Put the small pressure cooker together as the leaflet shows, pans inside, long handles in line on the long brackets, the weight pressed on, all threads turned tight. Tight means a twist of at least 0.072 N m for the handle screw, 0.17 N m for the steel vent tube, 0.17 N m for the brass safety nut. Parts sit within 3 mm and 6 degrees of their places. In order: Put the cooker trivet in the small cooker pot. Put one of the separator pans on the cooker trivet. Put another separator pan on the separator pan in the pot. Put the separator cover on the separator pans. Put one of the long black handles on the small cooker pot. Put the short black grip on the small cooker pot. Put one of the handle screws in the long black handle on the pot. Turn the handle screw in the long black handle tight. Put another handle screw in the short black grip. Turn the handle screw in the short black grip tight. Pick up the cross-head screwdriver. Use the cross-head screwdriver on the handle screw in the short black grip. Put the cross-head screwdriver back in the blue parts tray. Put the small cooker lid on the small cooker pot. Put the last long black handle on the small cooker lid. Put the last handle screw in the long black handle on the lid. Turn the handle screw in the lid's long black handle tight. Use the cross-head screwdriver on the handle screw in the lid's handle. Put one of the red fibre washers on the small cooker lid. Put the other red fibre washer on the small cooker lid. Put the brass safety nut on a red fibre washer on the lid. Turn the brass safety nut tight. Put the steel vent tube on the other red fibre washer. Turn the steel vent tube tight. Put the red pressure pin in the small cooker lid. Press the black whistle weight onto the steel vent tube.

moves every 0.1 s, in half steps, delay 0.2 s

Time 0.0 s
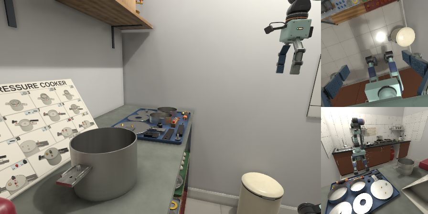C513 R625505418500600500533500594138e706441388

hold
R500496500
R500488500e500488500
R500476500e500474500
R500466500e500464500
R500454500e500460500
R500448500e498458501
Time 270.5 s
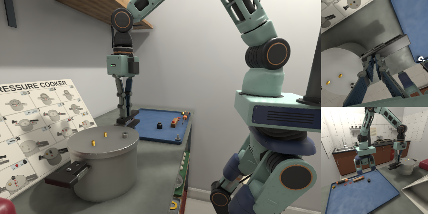C513 R473538395500600500575500566008e543418405

R501502502502620499500
R501502502500616500500
R501502502500616500500
R501502502502618499500
R500502500502612499500
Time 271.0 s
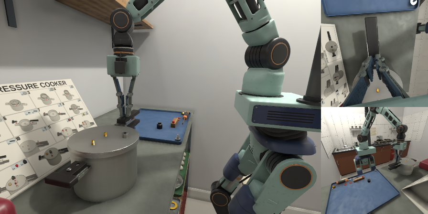C513 R473538395500600499596500472008e544418396

R500502500500568500500
hold
hold
R502502499502500499500
hold
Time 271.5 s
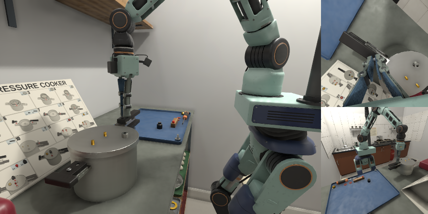C513 R473539395500600500559500419008e544419392

hold
R500502500500498500510
R500502500500498500508
hold
R502502499
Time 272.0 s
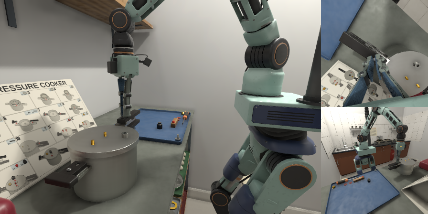C513 R473538395500600500559500419010e544419391

R500500500500492500500
R500500500500450500500
R500500500500404500500
R500500500499386498500
R500500500499384498500
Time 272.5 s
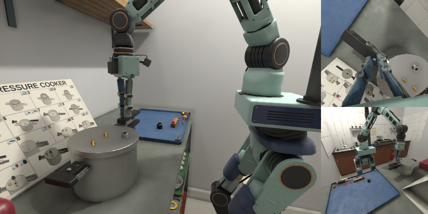C513 R473539395500600500578500438016e544418394

R500500500498382501500
R500500500498382501500
R500500500500382500500
R500500500500382500500
R500500500500380500500
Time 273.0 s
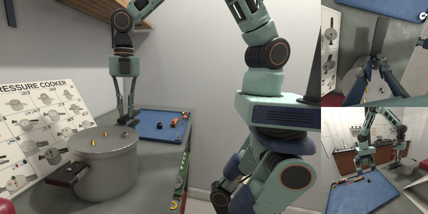C513 R473539395500600500590500543016e543418403

R500500500500384500500
R500500500500382500500
R500500500500384500500
R500500500499382498500
R500500500499384498500
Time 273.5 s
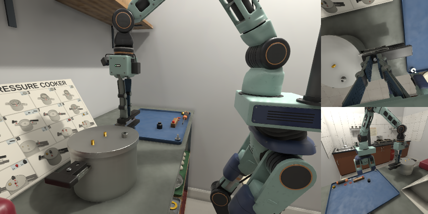C513 R473539395500600500500500600016e542418412

R500500500498382501500
R500500500498384501500e494508541
R500500500500382500500
R500500500500382500500
R500500500498382501500
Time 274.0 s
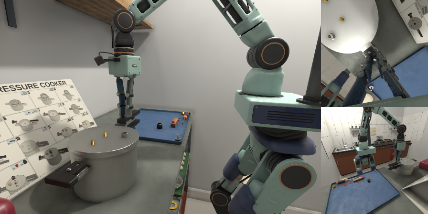C513 R473539395500600500406500533016e540420422

R500500500498382501500
R500502500500382500500
R500500500501382502500
R500500500498382501500
R500500500498392501484
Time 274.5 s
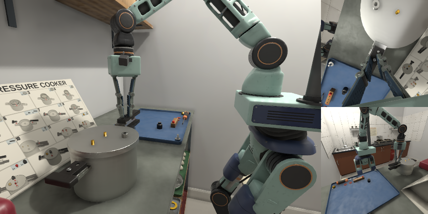C513 R473539395501600500423500437016e538424432

R500500500500432500500
R502500499500478500500
hold
R500500500500510500500
R500500500500550500500
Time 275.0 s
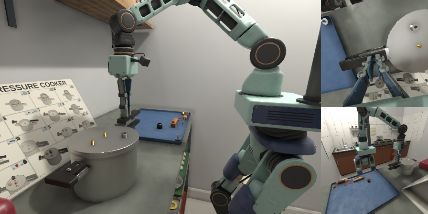C513 R473539395500600500476500403008e537427436

R500500500500594500500
R500500500502616499500
R500500500502618499500
R500500500502618499500
R500500500502618499500e506490469
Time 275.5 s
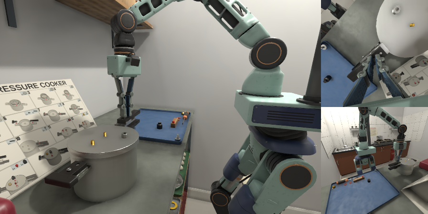C513 R473539395500600500418500443008e539423429

R500500500502618499500
R500500500500618500500
R500502500500618500500
R500502500502618499500
R500502500501616497500
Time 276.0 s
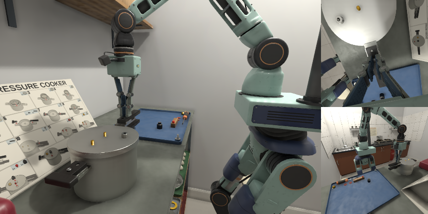C513 R473539395500600500419500559008e541419419

R500502500500618500500
R500502500500618500500
R500502500500618500500
R500502500502618499500
R502502499502620499500
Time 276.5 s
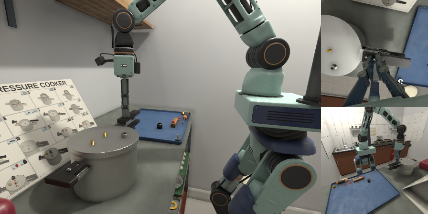C513 R473539395500600500506500600008e542418410

R502502499500620500500
R500502500500618500500
R500502500500618500500
R500502500500618500500
R500502500500616500500
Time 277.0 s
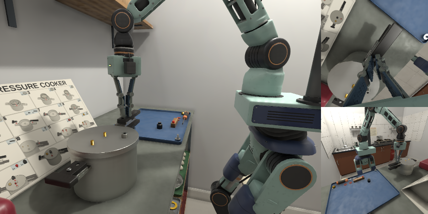C513 R473539395500600500597500526008e543418401

R500502500502618499500
R500502500502618499500
R500502500500608500500
R500500500500568500500
R500500500502524499500
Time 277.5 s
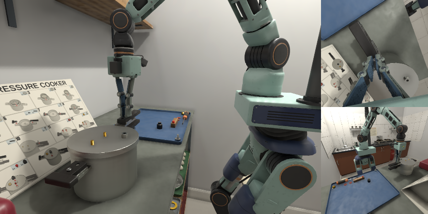C513 R473539395500600499568499426008e545419392

hold
R500500500500500500500
R500500500500500500510
R500500500500500500508
hold
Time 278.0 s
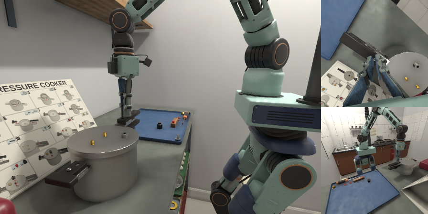C513 R473539395500600500559500419008e545419391

hold
R498500501500492500500
R500500500500450500500
R500502500500406500500
R500502500500388500500
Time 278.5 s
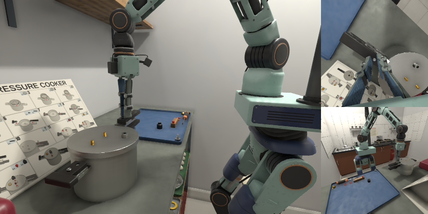C513 R473539395500600500572500430016e544419392

R500502500500382500500
R500502500500382500500
R500502500499382498500
R500502500499384498500
R500502500498382501500
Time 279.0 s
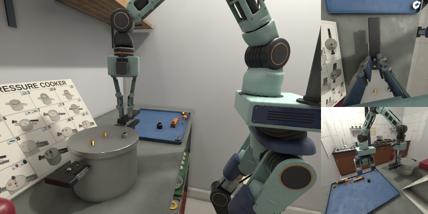C513 R473539395500600500598500522016e543418401

R502500499498382501500
R500500500500382500500e493504539
R500502500500382500500
R500500500500382500500
R500500500500380500500
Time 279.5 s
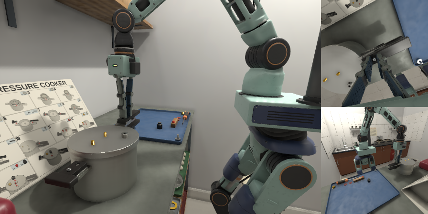C513 R473539395500600500523500597016e542418411

R498502501500382500500
R500500500500382500500
R500500500500382500500
R500500500500384500500
R500500500500382500500
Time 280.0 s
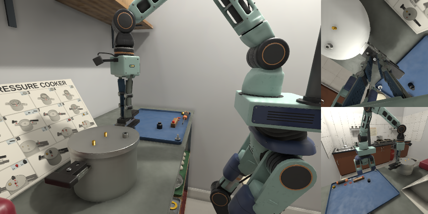C513 R473539395500600500422500562016e540420420

R500500500500382500500
R500500500498384501500
R500500500498384501500
R500500500500380500500
R500502500500382500500
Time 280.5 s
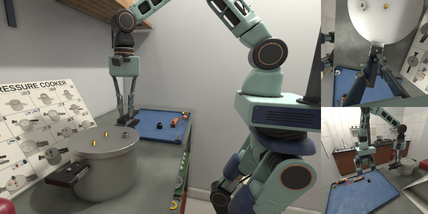C513 R473539395500600500410500456016e539423429

R500502500500390500484
R500500500500432500500
hold
hold
R500500500500508500500
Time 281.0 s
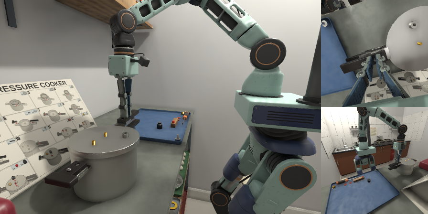C513 R473539395500600500476500403008e537427436

R500500500500550500500e502494492
R500500500500596500500
R500500500500614500500
R500500500500616500500
R500500500502618499500
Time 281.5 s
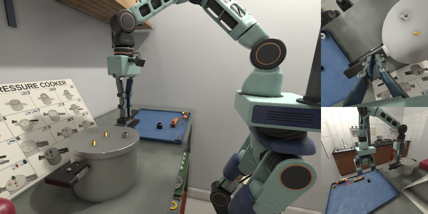C513 R473539395500600500433500426008e538424432

R501500502502618499500
R501500502502616499500
R501500502500620500500
R501500502502618499500
R501502502502618499500
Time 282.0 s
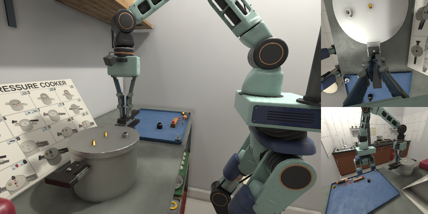C513 R473539395500600500408500539008e540420421

R501502502501618497500
R503502501499618498500
R500502500500616500500
R502502499502618499500
R502502499502618499500
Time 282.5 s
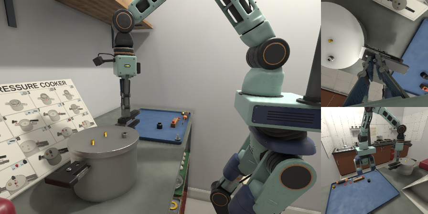C513 R473539395500600499484501599008e542418412

R499502498500618500500
R499502498500618500500
R499502498500618500500
R499502498500618500500
R499502498500616500500
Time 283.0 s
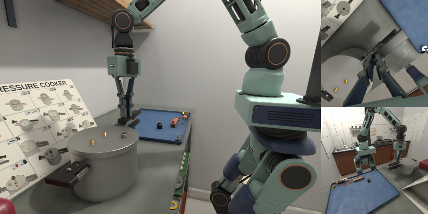C513 R473539395500600500583500556008e543418403

R499502498500618500500
R499502498502616499500e503504473
R499502498502620499500
R499502498501612502500
R499502498501566502500
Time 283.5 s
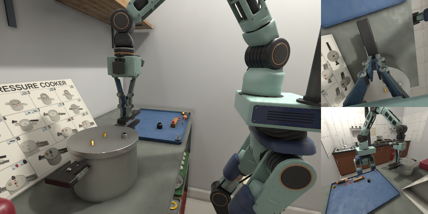C513 R473539395501600500580499440008e544419394

R500502500500524500500
hold
hold
R498502501500498500510
R498502501500498500508
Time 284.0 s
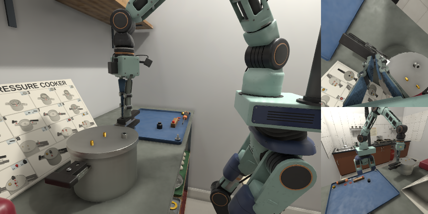C513 R473539395500600500559500419008e545419392

hold
R500502500
R500502500500472500500
R500502500500426500500
R500502500500394500500
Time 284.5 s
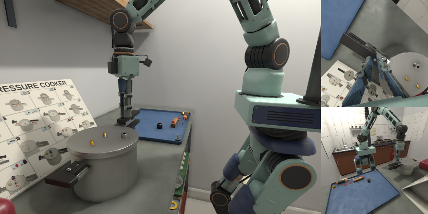C513 R473539395500600500561500421016e545419392

R500502500500382500500
R500502500500378500500
R500502500500382500500
R499502503500384500500
R499502503500382500500
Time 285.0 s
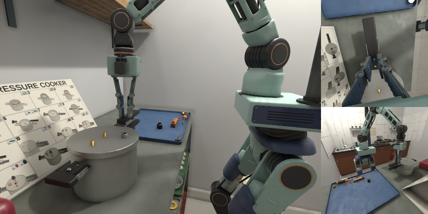C513 R473539395500600500599500511016e543418401

R498502501500382500500
R500502500500384500500
R500502500500384500500
R498502501500380500500
R498502501499380498500
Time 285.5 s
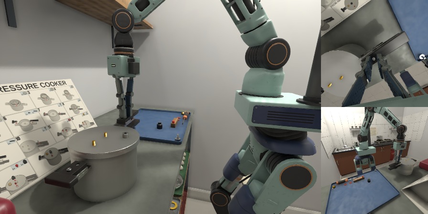C513 R473539395500600500534500594016e542418409

R498502501499380498500
R499502498498384501500
R499502498498382501500
R499502498500382500500
R500502500500384500500
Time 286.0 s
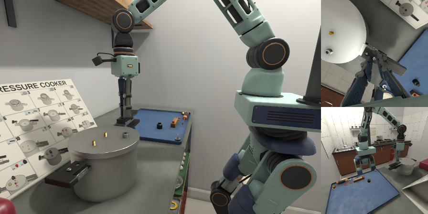C513 R473539395500600500429500570016e540420419

R499502498498382501500
R500502500498382501500
R500502500500384500500
R498502501500382500500e489520544
R498500501498384501500
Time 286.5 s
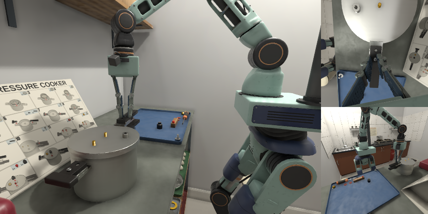C513 R473539395500600500410500456016e538423428

R498500501498382501500
R500502500500408500484
R500502500500456500500
hold
hold
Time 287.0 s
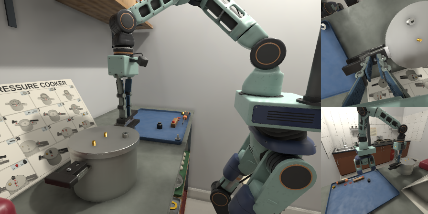C513 R473539395500600500475500403010e536427437

R500500500500528500500
R500500500500576500500
R501500502500606500500
R501500502502614499500
R500500500502618499500
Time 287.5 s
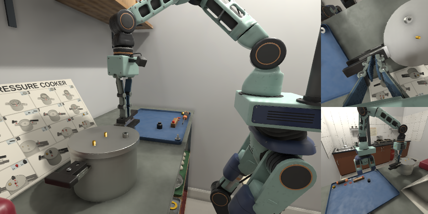C513 R473539395500600499442500419008e538425432

R500500500502620499500
R501500502500618500500
R501500502502618499500
R503500501501616497500
R503502501502620499500
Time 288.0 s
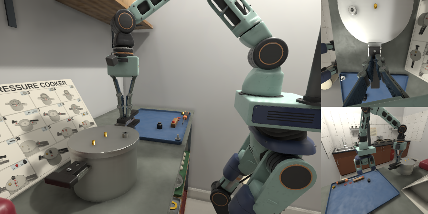C513 R472539395500600499401500517008e540420422

R503502501502618499500
R503502501502618499500
R500502500500618500500
R500502500500616500500
R502502499500618500500
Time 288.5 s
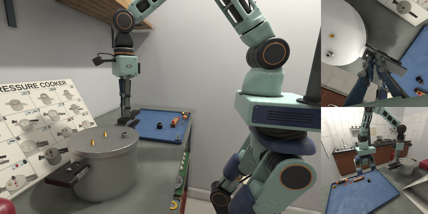C513 R473539395500600500484500599008e542418412

R502502499501618497500
R501502497499618498500e502500474
R499502498500618500500
R501502497500616500500
R501502497500616500500
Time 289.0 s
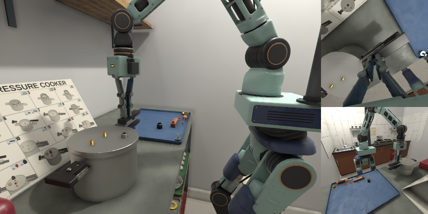C513 R473539395500600500576500565008e543418404

R499502498502616499500
R499502498502618499500
R499502498501618502500
R499502498501618502500
R498502501500592500500
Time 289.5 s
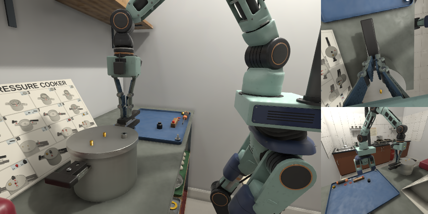C513 R473539395501600500592499461008e544418395

R498502501502544499500
hold
hold
R500502500500498500510
R500502500500500500508
